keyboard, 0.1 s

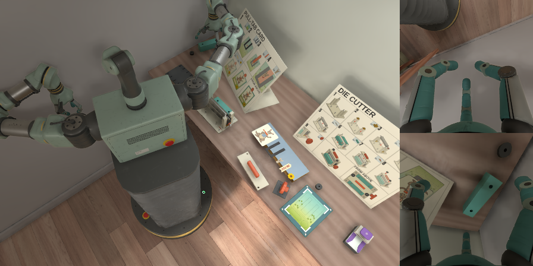R 63 1020 1197, 0 100 0, -38 0 93, 142, tips 0 -80 147, 82 47 138, -83 48 139. L -614 980 679, 0 100 0, -69 0 -72, 38, tips 0 27 147, 23 -13 147, -24 -14 147. Base. Camera 1110, -1 87 49, 100 1 0

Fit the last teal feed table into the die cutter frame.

-
